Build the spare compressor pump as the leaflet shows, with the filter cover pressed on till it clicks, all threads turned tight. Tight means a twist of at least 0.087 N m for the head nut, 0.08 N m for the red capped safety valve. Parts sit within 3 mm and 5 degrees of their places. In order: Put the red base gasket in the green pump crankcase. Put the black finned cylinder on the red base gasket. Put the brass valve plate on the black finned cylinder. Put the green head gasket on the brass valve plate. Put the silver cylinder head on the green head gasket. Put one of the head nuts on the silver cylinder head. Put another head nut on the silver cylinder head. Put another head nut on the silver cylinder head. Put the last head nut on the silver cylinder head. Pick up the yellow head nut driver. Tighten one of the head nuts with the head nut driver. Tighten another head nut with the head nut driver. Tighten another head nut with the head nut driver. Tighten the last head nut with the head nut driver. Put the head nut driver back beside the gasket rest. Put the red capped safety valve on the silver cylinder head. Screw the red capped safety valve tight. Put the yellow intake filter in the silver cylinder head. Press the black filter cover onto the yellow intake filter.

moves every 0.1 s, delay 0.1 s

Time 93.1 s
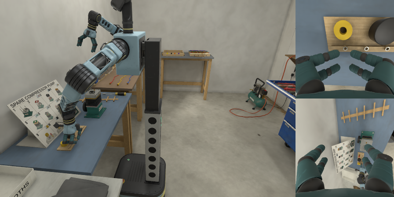C526 R387558578461592494592538488093t518445631i519555631m481555631r481445631e434536647 L394670448500600500505500600020t519518609i519482610m481482609r481518609e436563410

L501505501
L501511501
L500513501
L500511501
hold
hold
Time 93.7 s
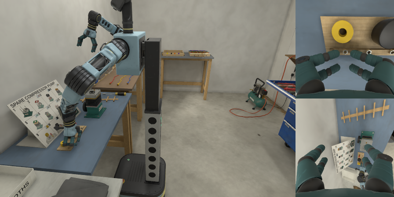C526 R387558578461592494592538488093t518445631i519555631m481555631r481445631e434536647 L394674448500600500505500600020t519518609i519482610m481482609r481518609e434565412

hold
Lt500495500i500505500m500505500r500495500
hold
Lt500495500i500505500m500505500r500495500
Lt500495500i500505500m500505500r500495500
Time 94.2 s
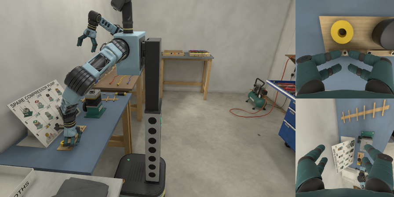C526 R387558578461592494592538487093t518445631i519555631m481555631r481445631e434536647 L394675449500600500505500600011t519514609i519486609m481486609r481514609e434566412

Lt500495500i500505500m500505500r500495500
Lt500495500i500505500m500505500r500495500
Lt500501500i500499500m500505500r500495500
Lm500505500r500495500
L501501500t500498499i500503498m500501498r500499498
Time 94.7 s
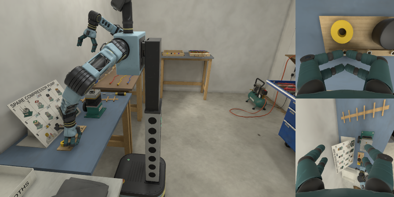C526 R387558578461592494592538488093t518445631i519555631m481555631r481445631e434536647 L394675449500600500505500600005t519510609i519489609m481493609r481507609e434566412

Lt500496499i500505498m500502497r500498497
L501499500t500496499i500505498
L501496500
L501494500
L501491500t500498499m500502499r500498499
L501491500i500504498
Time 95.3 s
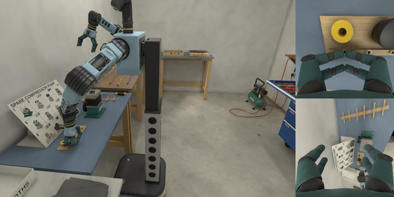C526 R387558578461592494592538488093t518445631i519555631m481555631r481445631e434536647 L394674448500600500505500600001t519508609i519491608m481494608r481507608e434565411

L501493501
hold
hold
hold
L502495508500508500500
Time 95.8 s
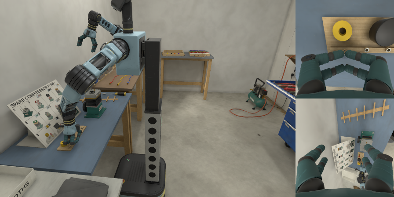C526 R387558578461592494592538488093t518445631i519555631m481555631r481445631e434536647 L394671449500600500505500600000t519508609i519492609m481494608r481507608e435564411

L504490517500517500500
L506483530500524500500
L508478541500525500500e490500504
L509472551500524500500
L511468558500521500500
